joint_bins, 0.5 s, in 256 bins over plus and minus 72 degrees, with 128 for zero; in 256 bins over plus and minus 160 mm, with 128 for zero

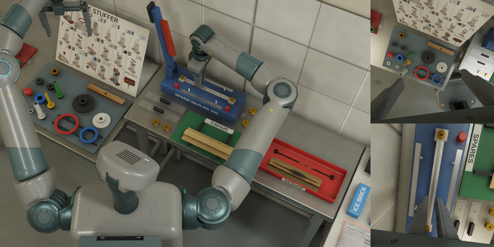R joints 99 37 -90 89 -83 93 -8, 670 -218 914, 2 3 -100, -87 50 0, 16. L joints 135 20 -125 56 -47 102 -153, 681 231 1192, 0 0 -100, 0 -100 0, 128. Torso joints 571. Base. Camera -488 -181 2447, 53 1 -85, 0 -100 -2

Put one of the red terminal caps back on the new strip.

122 129 137 139 124 107 139 54 128 128 128 128 128 128 128 255 128 128 128 128
